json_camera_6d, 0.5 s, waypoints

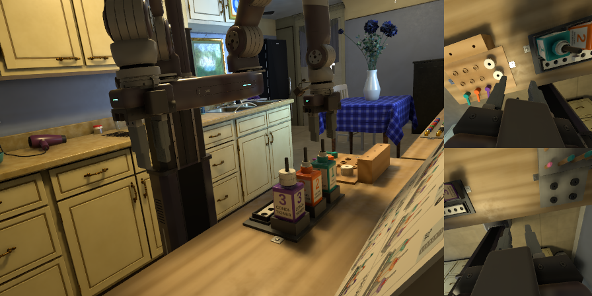R -119 17 503, 11 96 24, -67 25 -70, 30. L 297 -36 846, 11 97 22, -93 18 -32, 48. Base. Camera 347, -11 -97 -23
{"right": {"position": [-0.119, 0.017, 0.503], "rotation": [0.732, 0.082, -0.676, -0.671, 0.252, -0.697], "gripper": 0.030}, "left": {"position": [0.297, -0.036, 0.846], "rotation": [0.350, 0.173, -0.921, -0.930, 0.178, -0.320], "gripper": 0.048}, "base": [0.000, 0.000, 0.000]}

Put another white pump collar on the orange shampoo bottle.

{"right": {"position": [-0.119, 0.017, 0.503], "rotation": [0.732, 0.082, -0.676, -0.672, 0.251, -0.697], "gripper": 0.030}, "left": {"position": [0.350, 0.019, 0.925], "rotation": [0.719, 0.073, -0.691, -0.684, 0.244, -0.687], "gripper": 0.048}, "base": [0.000, 0.000, 0.000]}
